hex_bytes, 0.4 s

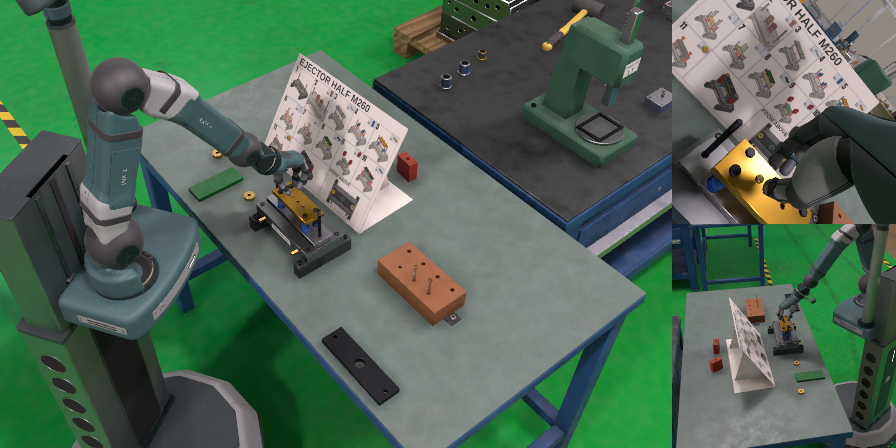R -113 1246 1312, 9 100 1, 72 -7 69, 13, tips 15 33 125, 24 61 126, 6 61 125. Base. Camera 1411, 0 72 69, 100 1 0

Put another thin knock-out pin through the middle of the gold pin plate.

5409877D683F818975D3D8007E580080081780580080E801800800800
